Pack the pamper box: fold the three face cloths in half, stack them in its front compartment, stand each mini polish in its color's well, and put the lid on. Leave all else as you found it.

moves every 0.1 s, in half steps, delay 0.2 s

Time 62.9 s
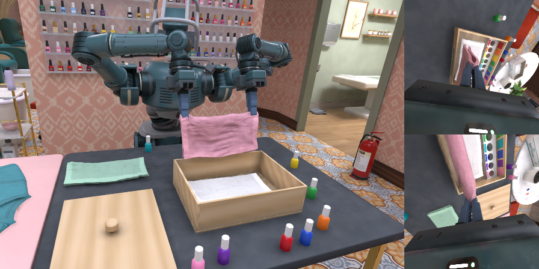C521 R491560433511594467531465412004e413517469 L544560450512594467531465412004e579518530

R528498445496500498500 L527498446
R527502446496500498500 L524500446496500498500
R525502447493500498500 L525502447496500498500
R522502447 L525502447496500498500
R522502450496500498500 L524504452496500498500
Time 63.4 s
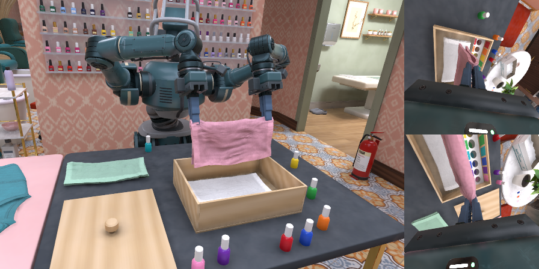C521 R499559418513592463531461413004e423520467 L552559436513592463531461413004e575521523

R520508457496500498500 L519508456496500498500
R516514467 L514514465
R510520475 L511520476
R508526482500500500500 L506526483500500500500
R506530489503500500500 L505530487501500501500
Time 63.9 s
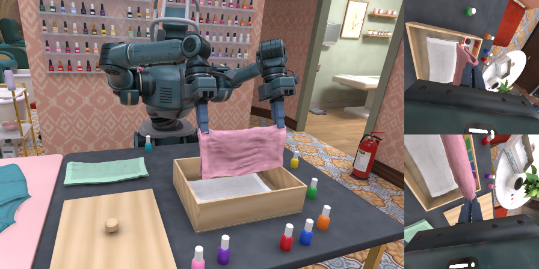C521 R505561406514591460530458414004e433524466 L557561424514591461530458414004e570525516

R502534493504500502500 L503534492504500502500
R500534497504500502500 L502534496
R501536499504500502500 L500536500504500502500
R500532500 L501532501504500502500
R500522500 L500522500
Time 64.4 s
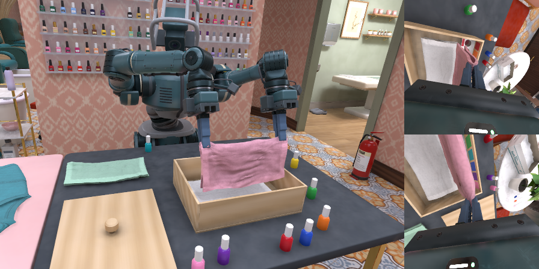C521 R506569403513592463531461413004e436529465 L558569421513592463530460413004e569529513

R500506500500500500500
hold
hold
R500500500
hold
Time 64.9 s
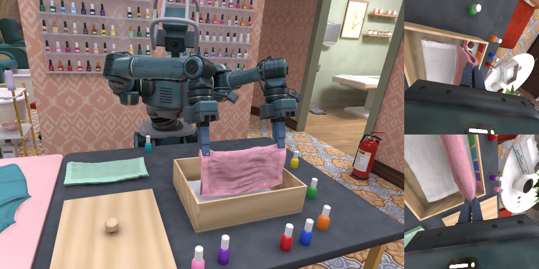C521 R506573403513593464531462413004e436531464 L558574421512593464531462413004e569531513

hold
hold
hold
hold
hold
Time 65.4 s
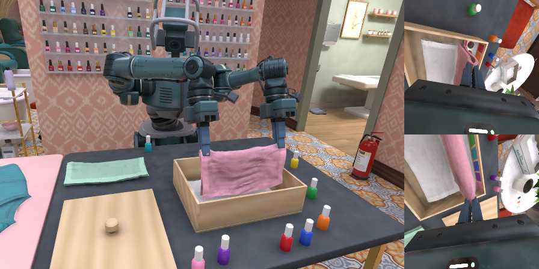C521 R506573403513593464531462413004e436531464 L558574421512593464531462413004e569531513

hold
hold
hold
hold
hold
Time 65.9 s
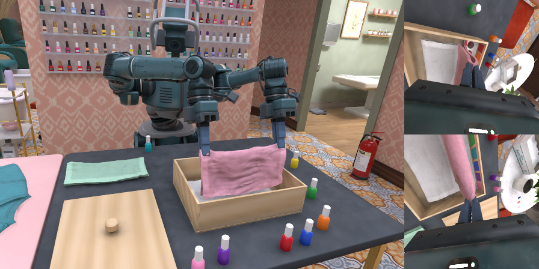C521 R506573403513593464531462413004e436531464 L558574421512593464531462413004e569531513

R498516504504500502500 L500516503504500502500
R497534506508500503500 L498532504507500502500
R498540507508500503500 L498540504507500502500
R498534507 L498534504506500503500
R497526508504500502500 L498528507504500502500
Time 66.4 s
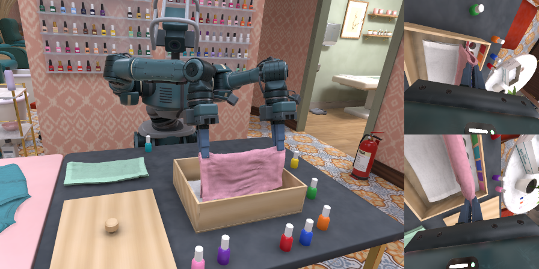C521 R505576404512594467531465412004e437532463 L558577421511594467531465412004e569532512

R495524510506500500500 L498522510504500502500
R495522515506500500500 L495522515504500502500
R493518520504500502500 L493518520506500503500
R492516524506500503500e489494499 L492516524506500500500
R490516525506500503500 L492516524506500500500
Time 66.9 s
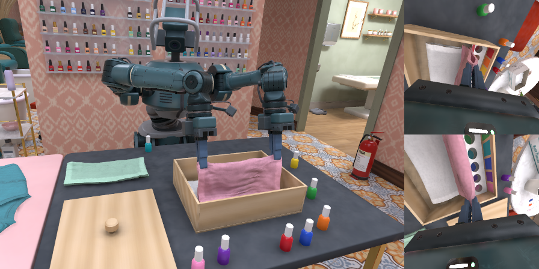C521 R505584406511595471531469410004e435535462 L558584423510595471532469410004e571535512

R490518525504500502500 L492516524504500502500
R492520524506500500500 L492518524506500503500e511498509
R492520524507500502500 L492520524506500503500e509494510
R490522522506500503500 L492522524507500502500e508498509
R492524524506500503500 L492522524e512506508
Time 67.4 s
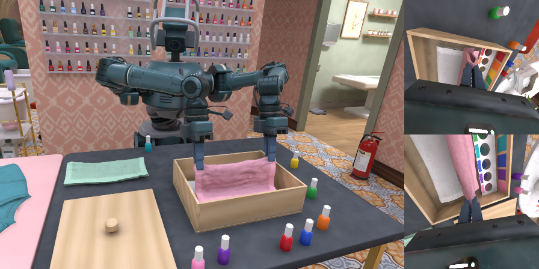C521 R503588413509596475532473409004e431534462 L556589430509596475532473409004e574535515

R492524524 L493524522504500502500e512508508
R492524521507500502500 L492524521506500503500
R492524521507500502500 L492524521508500503500
R493526520507500502500 L493526520507500502500
R493526520506500503500 L495528521507500502500
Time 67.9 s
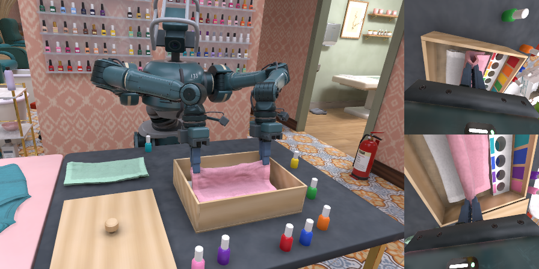C521 R500594419507598479533478408004e428536461 L553595436507597479532478408004e577536517

R493526520507500502500 L493526520507500502500
R493526520507500502500 L493526520507500502500
R492526518507500502500 L494524517506500503500
R495524518506500503500 L494524517506500503500
R495524518506500503500 L494524517504500502500
